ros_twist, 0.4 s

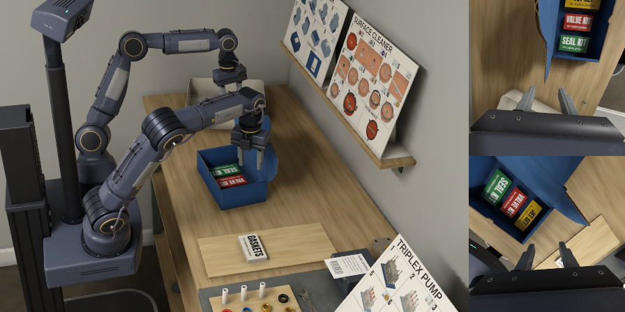R 515 -128 1053, 7 2 -100, 78 -63 4, 48. L 557 235 1083, 11 -6 -99, -99 -12 -10, 46. Base. Camera -1 -1622 2102, 25 80 -54, 96 -27 4

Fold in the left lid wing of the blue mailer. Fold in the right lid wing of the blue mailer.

right_twist: {linear: {x: 0.128, y: -0.054, z: 0.056}, angular: {x: -0.01, y: -0.11, z: 1.29}}
right_gripper: {position: 0.045}
left_twist: {linear: {x: 0.005, y: -0.003, z: 0.001}, angular: {x: 0.01, y: -0.01, z: -0.03}}
left_gripper: {position: 0.046}
cmd_vel: {linear: {x: 0.000, y: 0.000}, angular: {z: 0.000}}
